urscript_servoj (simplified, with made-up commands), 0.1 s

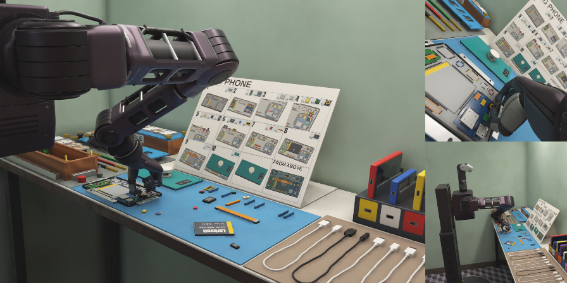R joints 92 4 -128 119 39 -79 133, 396 45 11, 0 -1 -100, 100 -1 0, 7, tips 15 25 90, 15 54 92, 6 37 62, -8 34 55, -18 33 49. Torso joints 640. Base. Camera -247 -711 387, 74 63 -24, 65 -76 3
servoj([1.6073, 0.0740, -2.2375, 2.0772, 0.6892, -1.3802, 2.3147])
rq_move(232)
set_thumb([0.015, 0.025, 0.090])
set_index([0.015, 0.054, 0.092])
set_middle([0.006, 0.037, 0.062])
set_ring([-0.008, 0.034, 0.055])
set_little([-0.018, 0.033, 0.049])
set_torso([0.640])
set_base([0.000, 0.000, 0.0000])

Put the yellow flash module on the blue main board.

servoj([1.6287, 0.1049, -2.2539, 2.1294, 0.6498, -1.3556, 2.2877])
rq_move(229)
set_thumb([0.014, 0.025, 0.090])
set_index([0.014, 0.054, 0.092])
set_middle([0.006, 0.036, 0.062])
set_base([0.000, 0.000, 0.0004])
